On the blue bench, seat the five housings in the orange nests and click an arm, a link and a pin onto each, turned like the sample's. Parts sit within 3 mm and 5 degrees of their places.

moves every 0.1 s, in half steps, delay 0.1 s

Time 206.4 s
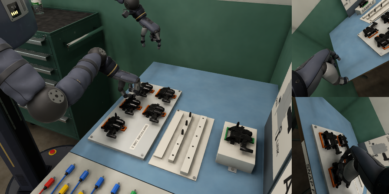C536 R491632433515595473596492525000t517537605i519554608m507546562r490543555l478542551e443583360 L510607510501600500408501540045t515494624i515413625m506456574r490460566l478461560e427528562

hold
hold
R499510497t503516491i504484489
R499500497t501506497i501494497
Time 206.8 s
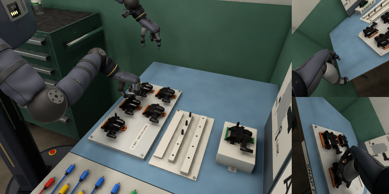C536 R490632432515595473596492525000t517537606i519554608m507546562r490543555l478542551e443584360 L510607510501600500408501540045t515494624i515413625m506456574r490460566l478461560e427528562

R499496497t500499500i500501500
R501494498t500498500i500502500
Rt500496499i500504500
Rt500495500i500504500
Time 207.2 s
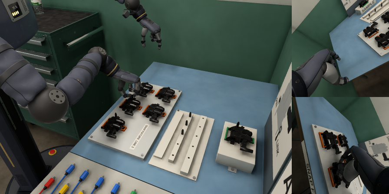C536 R490631432514595472597493525002t517534605i519557608m507546562r490543555l478542551e443583360 L511607510501600500408501540045t515494624i515413625m506456574r490460566l478461560e427528562

Rt500495502i499508500m500499505r500498504l500499504
R500500500t501498501m500499506r500499503l500499503
Rm500500506r500498506l501498506
R501494498m500500506r500499504l501500503
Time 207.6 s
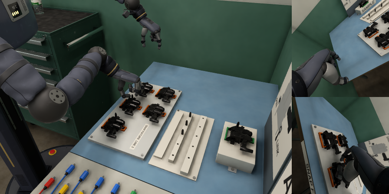C536 R491631432514595472596493525008t517531606i518564608m507545569r490541561l478540556e443583360 L511607511501600500408501540045t515494624i515413625m506456574r490460566l478461560e427528562

R511470488m500499505l500500503e513484487
R525446471502500501500m499499504r500500502l500500502e520472470
R551456443505500503500r500500502e514466447
R573480417507500504500m500500501r500500502e503464432
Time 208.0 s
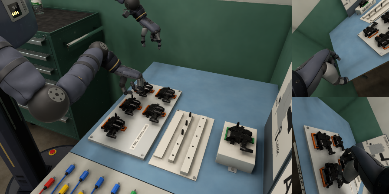C536 R496623426514595473597493525008t518531606i518564608m506544574r490540563l478540558e446579353 L511607511501600500408501540045t515494624i515413625m506456574r490460566l478461560e427528562

R586496401507500504500r500500502l501500501e496464427
R587498400508500503500r500500502e496464435
R588498403508500503500t500499500e498464443
R588498403508500503500e498464453
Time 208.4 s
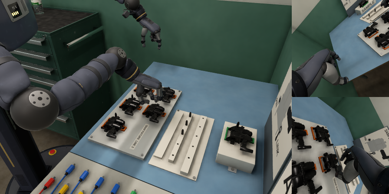C536 R515623405510597478597495525008t518531606i518564608m506544574r490540566l479540559e445571340 L511607510501600500408501540045t515494624i515413625m506456574r490460566l478461560e427528562

R588500403508500503500
R584504405508500503500l500499500
R567516422506500502500
R547526445
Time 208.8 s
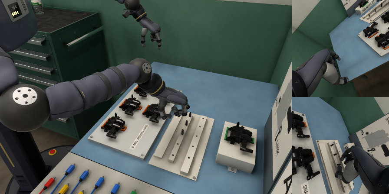C536 R533625385508598484597496525009t518530606i518564608m506544574r490540566l479539559e446565334 L511607510501600500408501540045t515494624i515413625m506456574r490460566l478461560e427528562

R522520474502500501500
R506508495
hold
hold
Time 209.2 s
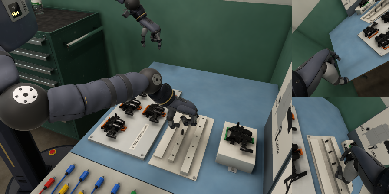C536 R535627383507598484597497525009t518530606i518564608m506544574r490540566l478539559e446565335 L511607511501600500408501540045t515494624i515413625m506456574r490460566l478461560e427528562

hold
hold
R503510502
R506522502
R505528503
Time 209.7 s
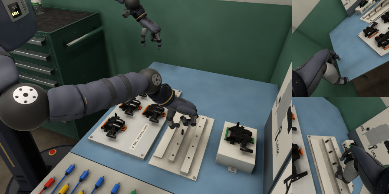C536 R536629383507598484597497525009t518530606i518564608m506544574r490540566l478539559e446566336 L511607510501600500408501540045t515494624i515413625m506456574r490460566l478461560e427528562

R503526502
R502522501
R500516500
R500510500
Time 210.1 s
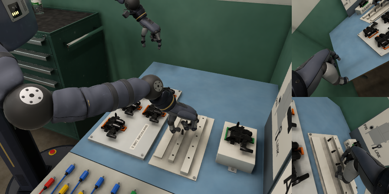C536 R536634384507598484597497525009t518530606i518564608m506544574r490540566l478539559e446568338 L511607510501600500408501540045t515494624i515413625m506456574r490460566l478461560e427528562

hold
hold
Rt500504500i500495499
Rt500505500
